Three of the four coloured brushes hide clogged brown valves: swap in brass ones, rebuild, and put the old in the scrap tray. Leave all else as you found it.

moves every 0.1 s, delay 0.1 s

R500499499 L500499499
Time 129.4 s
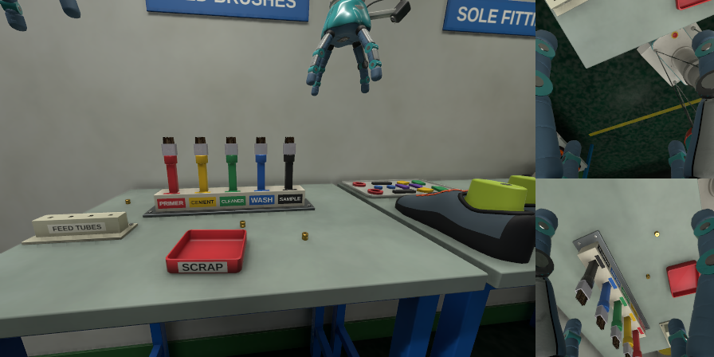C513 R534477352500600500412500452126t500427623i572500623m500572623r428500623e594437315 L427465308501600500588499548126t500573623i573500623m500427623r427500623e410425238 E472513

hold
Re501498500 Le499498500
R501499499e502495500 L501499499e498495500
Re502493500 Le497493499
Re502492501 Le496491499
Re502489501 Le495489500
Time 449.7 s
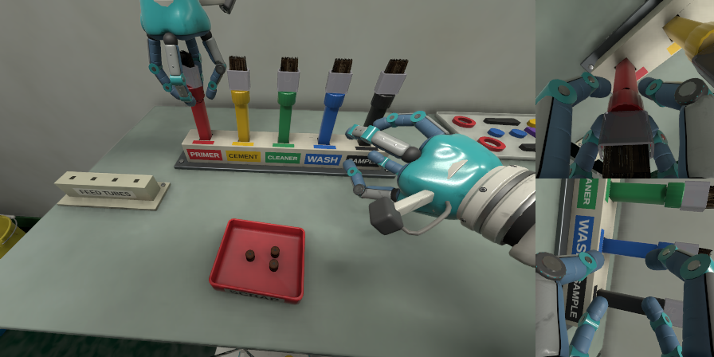C546 R532540304461525588557432545049t500468623i532500623m500531623r469500624e621519231 L470533330500600500599500511036t500524623i524500623m500475624r475500623e403462310 E512546

L500499500500444500500e500498500
L500498499500444500500
L499498499501444500500
L500499499501444500500
L500499499501444500500
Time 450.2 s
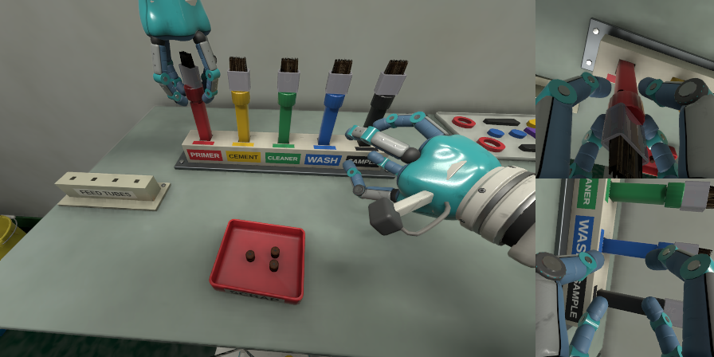C546 R532540305461525588557432545049t500468623i532500623m500531623r469500624e621519231 L470533331500600500540500591036t500524623i524500623m500475624r475500623e403462310 E512546

L500499499501444500500e501496500
L500499499501444499500
L500498499500444499500
L499498499500445500500
L499499500500444500500
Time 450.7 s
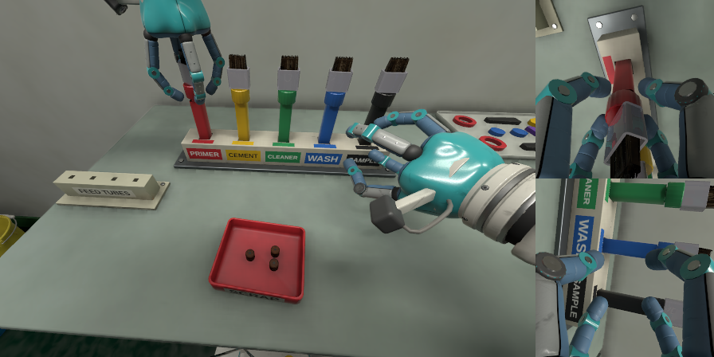C546 R532539305461525588557432545049t500468623i532500623m500531623r469500624e621519231 L470533330500600500441500581036t500524623i524500623m500475624r475500623e403460310 E512546

L500499500501448500500
L500499499501468500500
L500498499500488500500
hold
hold
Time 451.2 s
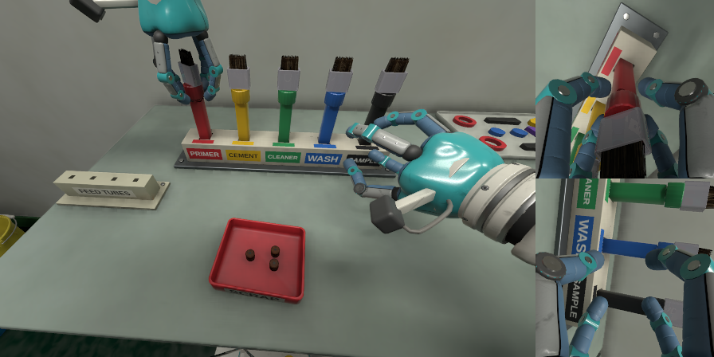C546 R532540305461525588557432545049t500468623i532500623m500531623r469500624e621519231 L470533331500600500405500533036t500524623i524500623m500475624r475500623e403461310 E512546

L500497499500501500500t500495500i496500500m500505500r504500500
L500495498500502500500m500506500r505500500
L500496499500503500500t500494499i496500500m500506499
L500498499500508500500t500494500i495500500m500506499r505500500
L500499499500526500500t500495500m500506500r505500500
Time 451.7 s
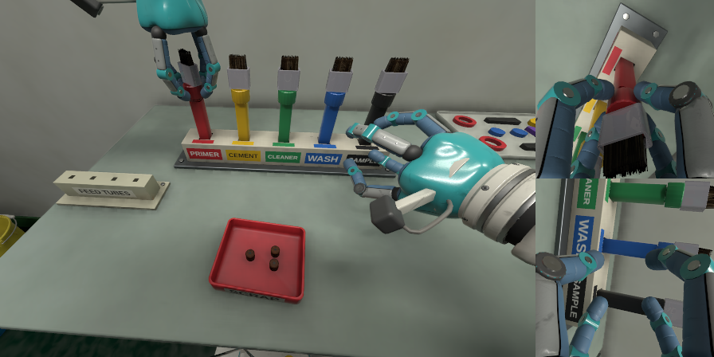C546 R532540305461525588557432545049t500468623i532500623m500531623r469500624e621519231 L470532330500600500407500536026t500519623i521500623m500480623r479500623e403460310 E512546

L500499499500545500500t500501500i498500500m500501500r501500500
L500499499500554500500t500488493i483500491m500518490r517500491e500499500
L499499499499555500500t500477484i468500478m500533476r532500477
L500499500499555500500t500469477i460500465m500541464r540500465
R500499499 L500499500500556500500t500471478i461500467m500540465r539500467
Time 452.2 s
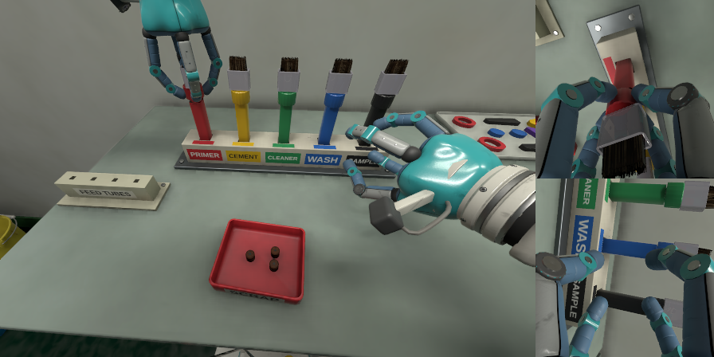C546 R532540305461525588557432545049t500468623i532500623m500531623r469500624e621519231 L470532330500600500467500594021t500516622i518500622m500482623r482500622e403461310 E512546

L500498499500557500500t500472480i462500468r538500468
L500498499500556500500t500473480e501496500
L500498499500555500500
L500498499500556500500
L500498500500556500500
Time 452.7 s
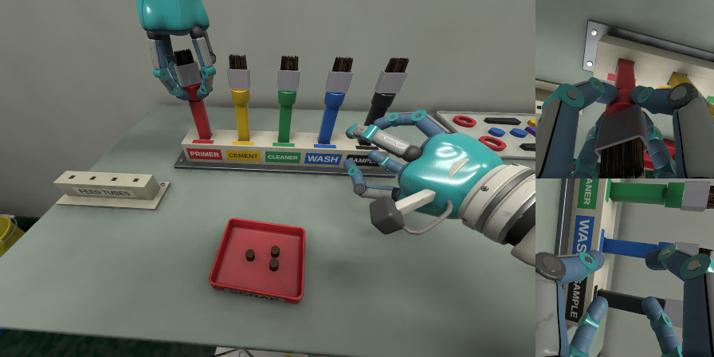C546 R533540304461526588557432545049t500468623i532500623m500531623r469500624e621519231 L470532330500600500565500576020t500515621i517500622m500482623r483500622e403460310 E512546

L500499500500556500500
L500499499500556500500
L500499499499555500500
L499499499499555500500
L500499499500556500500
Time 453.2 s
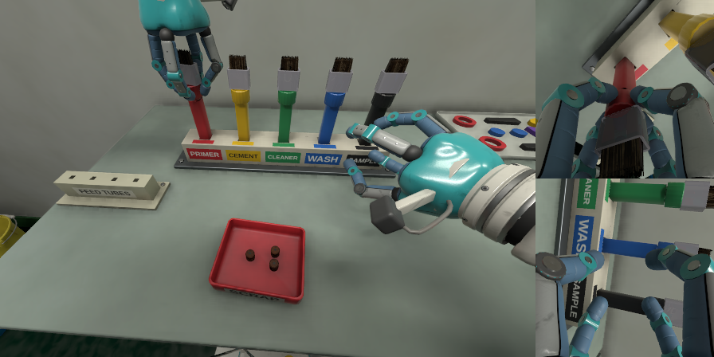C546 R533540304461525588557432545049t500468623i532500623m500531623r469500624e621519231 L470532330500600500598500482020t500515621i517500622m500482623r483500622e403461310 E512546

L500498499500556500500e501496500
L500498499499556500500
L500498499499556500500
L499499499500556500500
L499499499500556500500
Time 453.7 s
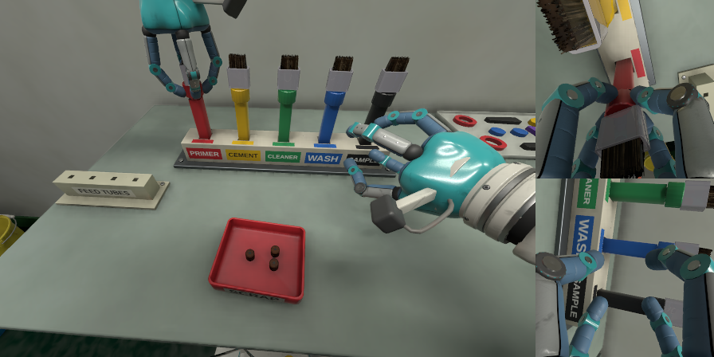C546 R533539304461526588557432545049t500468623i532500623m500531623r469500624e621519231 L470532330500600500534500406020t500515621i517500622m500482623r483500622e403460310 E512546

L500499499500556501500
L500498500499555501500
L500498499499552500500
L500498499500532500500
L499499499500512500500t500473481i462499468m500540464r538499469
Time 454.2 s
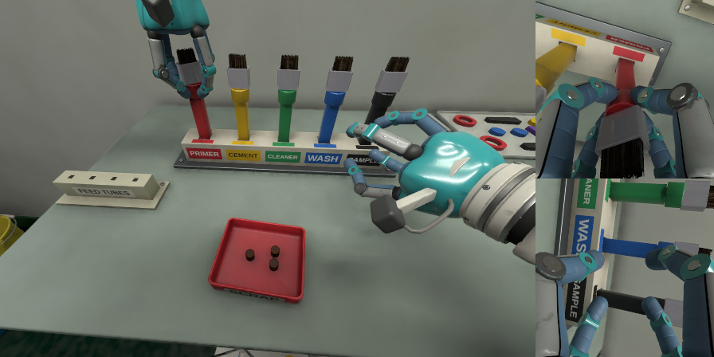C546 R533539304461525588557432545049t500468623i532500623m500531623r469500624e621519231 L470532330500600500441500419020t500515621i517500622m500482623r483500622e403461310 E512546

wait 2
Lt500479487i469499479m500534476r531499479
L500498499t500492497i488500495m500513494r512500495
Lt500501500i501500500m500499500r499500500
Lt500502500i502500500m500498500r498500500
Lt500503499i503500499m500498499r498500499
Lt500503499i503500499m500497499r497500499
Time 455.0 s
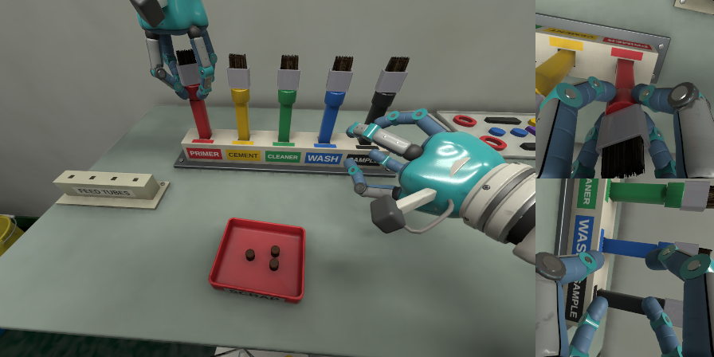C546 R533539304461525588557432545049t500468623i532500623m500531623r469500624e621519231 L470532330500600500438500422025t500518622i519500623m500479623r480500623e402462310 E512546

Lm500498500
Li501500500m500497500
L500499500500497500500t500502501i502500501r498500501e503496501
L500499500500477500500t500503501i502500501
L500499499501456500500i502500501
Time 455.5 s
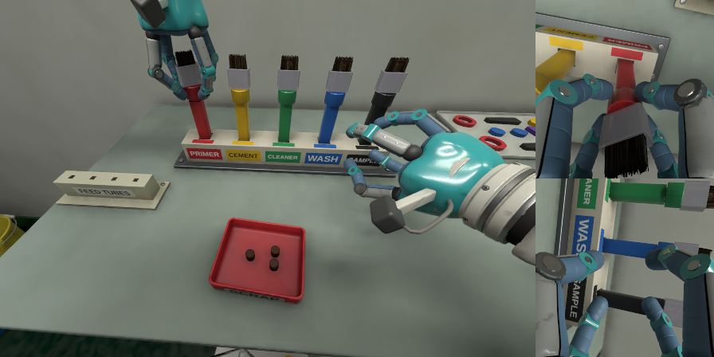C546 R533540304461525588557432545049t500468623i532500623m500531623r469500624e621519231 L470533330500600500439500421031t500521621i522500622m500476623r477500622e403462310 E512546

L500500498501447500500t500503501r499500501
L500498499501444500500
L500498499500444500500
L500499499500445499500
Re500501500 L499499499501444500500e500498500
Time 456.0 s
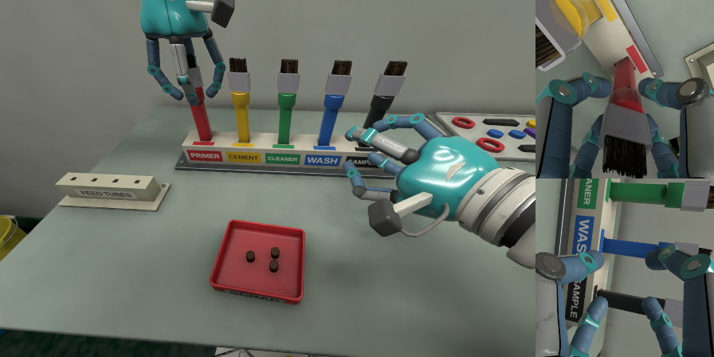C546 R532541304461525588557432545049t500468623i532500623m500531623r469500624e621519231 L470533330500600500528500404035t500524623i524500623m500476623r475500623e403462310 E512546

L499499499501444500500
L500498500501444500500
L500498500501444500500
L500499499501444500500e501497500
L500499499501444499500
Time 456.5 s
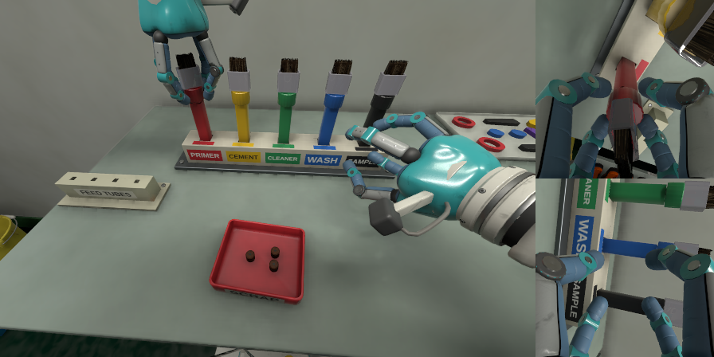C546 R533540304461525588557432545049t500468623i532500623m500531623r469500624e621519231 L470533331500600500597500475035t500525623i524500623m500476623r475500623e403462310 E512546

L500498499501445499500
L500498499500445500500
L499499499500444500500
L500499500501444500500
L500499500501444500500
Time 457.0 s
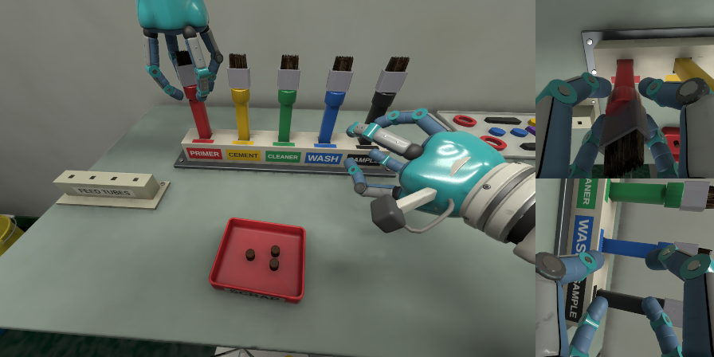C546 R533539304461525588557432545049t500468623i532500623m500531623r469500624e621519231 L470532330500600500570500571035t500525623i524500623m500476623r475500623e403461310 E512546

L500499499501445500500e500498500
L500499499501444500500
L500498499501444499500
L500499499500443499500
L500499499500444500500
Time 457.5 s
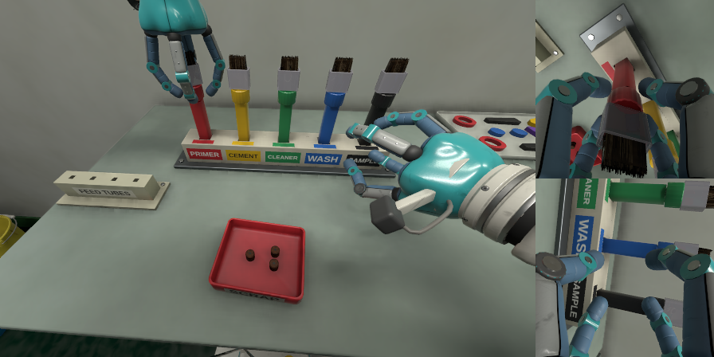C546 R533540304461525588557432545049t500468623i532500623m500531623r469500624e621519231 L470532330500600500473500596035t500525623i524500623m500476623r475500623e403461310 E512546

L500498499500444500500e500498500
L500498500501448500500
L499499500501468500500
L499499499500488500500
hold
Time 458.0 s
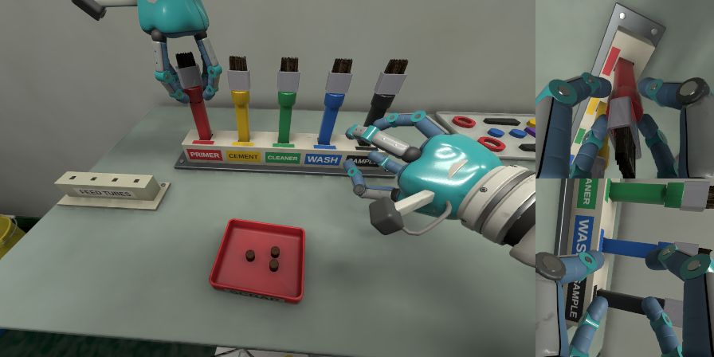C546 R533540304461525588557432545049t500468623i532500623m500531623r469500624e621519231 L470533331500600500408500539035t500525623i524500623m500476623r475500623e403461310 E512546

hold
L500499499500501500500t500496500i497500500m500503500r505500500
L500499499500502500500i496500500m500504500
L500499499500503500500t500495500r505500499
L500498499500508500500t500495500i496500500m500504500r506500499
